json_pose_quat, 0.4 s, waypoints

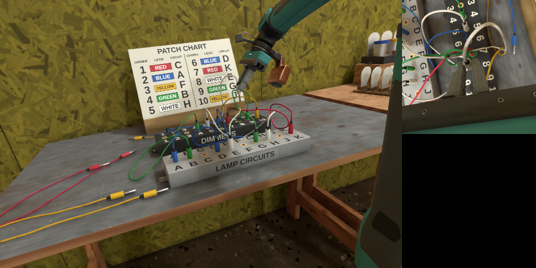R 592 -155 172, 17 55 -82, 96 -28 1, 12. Camera 4 355 312, 81 -46 -36, -53 -84 -11
{"arm": {"position": [0.592, -0.155, 0.172], "rotation": [0.179, -0.761, -0.574, -0.245], "gripper": 0.012}}

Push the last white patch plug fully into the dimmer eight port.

{"arm": {"position": [0.598, -0.153, 0.107], "rotation": [0.215, -0.742, -0.568, -0.284], "gripper": 0.000}}
